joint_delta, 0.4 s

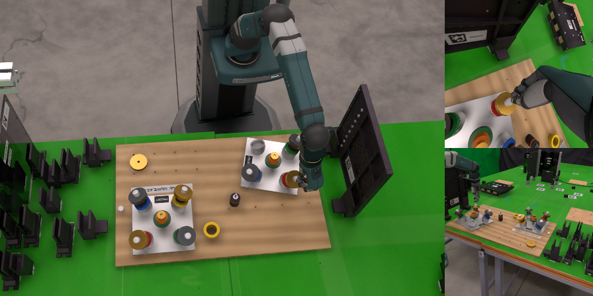R joints -4 30 78 59 -14, 625 42 131, -39 -17 -91, 87 25 -42, 0, tips 15 43 124, 22 52 125, 4 49 124. Torso joints 486. Base. Camera 1157 -405 1448, -46 15 -88, 22 97 6

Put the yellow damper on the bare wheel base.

R498501487511501500t500502499i499498499m501500500 B500500500
